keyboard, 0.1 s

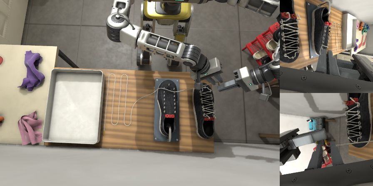R 319 740 188, 70 66 -27, -71 68 -17, 20. L 335 740 155, -72 66 -20, -69 -67 27, 3. Base. Camera 1866, -1 98 18, 100 1 0

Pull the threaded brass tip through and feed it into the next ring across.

R> d2 f2 s1 L> x3
